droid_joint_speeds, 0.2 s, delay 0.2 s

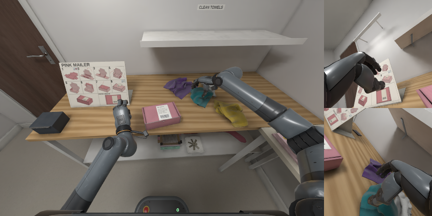R joints 46 59 -39 90 73 -48 -3, 708 -241 130, 17 8 -98, 81 56 19, 70, tips 17 3 123, 27 90 125, 6 90 125, -16 90 121. L joints -14 23 -22 137 116 48 -104, 537 190 150, 88 17 -44, -39 -26 -88, 30, tips 17 -23 124, 26 -70 125, 6 -70 125, -13 -40 66. Torso joints 607. Base. Head 0 46. Camera 131 0 563, 70 0 -72, 0 -100 0

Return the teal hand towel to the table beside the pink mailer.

[0.01, -0.10, 0.02, -0.32, -0.43, 0.13, 0.51, 0.27, 0.000, 0.000, 0.000, 0.000, 0.000, 0.000, 0.000, 0.000, 0.000, 0.000, 0.000, 0.000, 0.10, -0.04, 0.15, -0.13, 0.03, 0.07, -0.01, 0.69, 0.000, 0.000, 0.000, 0.000, 0.000, 0.000, 0.000, 0.000, 0.000, 0.000, 0.000, 0.000, 0.000, 0.000, 0.000, 0.00, 0.00, 0.00]
